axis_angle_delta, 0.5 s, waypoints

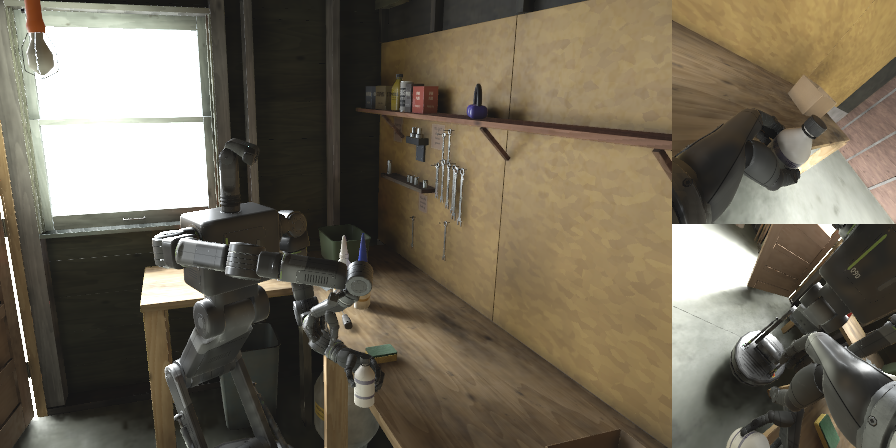R 470 -7 234, 0 0 -100, -96 -28 -1, 39, tips 15 20 124, 21 74 125, 4 74 125, -12 74 122, -28 77 109. L 559 70 110, 78 -57 -26, -59 -81 0, 47, tips 15 -13 124, 21 -74 126, 4 -76 125, -13 -76 121, -28 -70 109. Camera 1466 -856 904, -72 65 -25, 67 74 0

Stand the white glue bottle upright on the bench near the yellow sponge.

right position: 0.0 -0.3 -0.1; rotation: 0.00 0.00 -1.00 61.6; thumb: 0.0 0.0 0.0; index: 0.0 -0.1 0.0; middle: 0.0 0.0 0.0; ring: 0.0 0.0 0.0; little: 0.0 0.0 0.0
left position: -7.9 -6.7 0.3; rotation: 0.01 -0.08 -1.00 3.2; gripper: 3.2; thumb: 0.2 -2.9 -0.6; index: 0.0 1.7 -0.4; middle: 0.0 1.0 -0.2; ring: 0.1 0.5 -0.1; little: 0.0 0.0 0.0
